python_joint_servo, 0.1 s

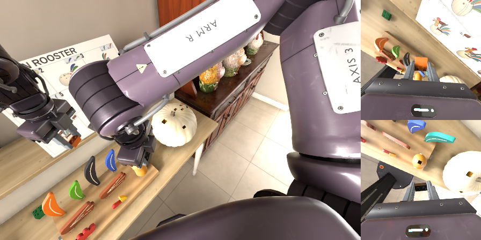R joints 129 10 -105 119 -69 26 138, 346 7 211, 9 -5 -99, 87 -48 11, 31. L joints 138 39 -129 109 -73 31 -146, 461 207 236, 0 -1 -100, 88 -47 0, 30. Torso joints 680. Base. Camera 128 -25 607, 61 -22 -76, -34 -94 0
right.servo_j([2.252, 0.172, -1.825, 2.085, -1.206, 0.447, 2.404])
right.gripper.move(0.031)
left.servo_j([2.402, 0.688, -2.248, 1.909, -1.274, 0.547, -2.547])
left.gripper.move(0.030)
torso.move(0.680)
base.move(0.000, 0.000, 0.000)

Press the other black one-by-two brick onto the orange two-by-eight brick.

right.servo_j([2.252, 0.168, -1.824, 2.083, -1.208, 0.447, 2.406])
right.gripper.move(0.000)
left.servo_j([2.404, 0.692, -2.250, 1.911, -1.274, 0.546, -2.549])
left.gripper.move(0.000)
base.move(-0.001, 0.002, 0.003)
